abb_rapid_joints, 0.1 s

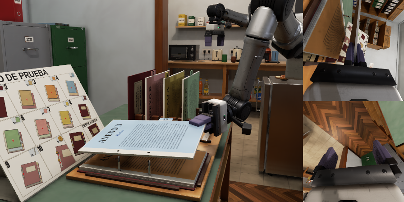R joints 103 -1 -81 74 -80 102 -104, 508 101 330, 0 0 -100, 0 100 0, 94. L joints 37 118 -115 112 -13 -77 77, 18 799 111, 6 99 -15, -1 15 99, 5. Torso joints 331. Base. Camera -501 1403 340, 75 -63 -20, -65 -76 0
T_ROB_R: MoveAbsJ [103.3,-0.6,-81.0,73.6,-79.5,102.1,-103.6], vmax, fine, tool0;
T_ROB_R: g_MoveTo 94.0;
T_ROB_L: MoveAbsJ [36.6,118.3,-115.0,112.3,-12.8,-77.1,77.4], vmax, fine, tool0;
T_ROB_L: g_MoveTo 4.8;
Set_torso [331.0];
Set_base [0.0,0.0,0.0];

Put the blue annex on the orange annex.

T_ROB_L: MoveAbsJ [36.9,117.7,-115.6,112.1,-13.0,-78.1,78.0], vmax, fine, tool0;
T_ROB_L: g_MoveTo 0.1;
Set_base [0.0,-0.1,0.0];
